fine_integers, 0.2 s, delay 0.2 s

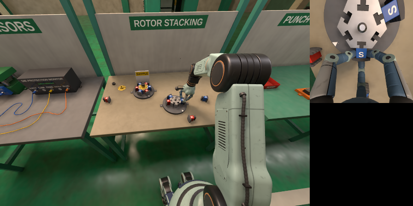R 538 -124 52, 0 9 -100, 84 -54 -5, 22, tips 0 -22 146, 18 11 146, -11 7 146. Base. Camera 50 196 639, 64 -12 -76, -18 -98 0
53822,-12433,5165,-26861,-14677,-703,2164,0,-2236,14637,1821,1109,14641,-1091,665,14561,0,0,0

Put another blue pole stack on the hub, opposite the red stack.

53791,-14633,8227,-27148,-14375,-602,5767,0,-3639,14609,3187,1820,14607,-3185,1875,14654,1,1,0
